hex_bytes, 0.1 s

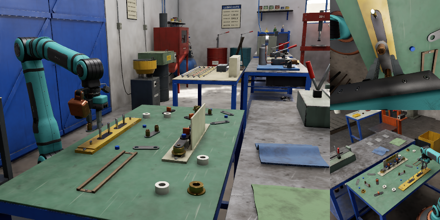R -290 343 1173, 0 100 0, 95 0 -31, 31. Base. Camera 429, 0 24 97, 100 2 0

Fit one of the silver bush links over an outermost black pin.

8017FE858800800800CB9800800800
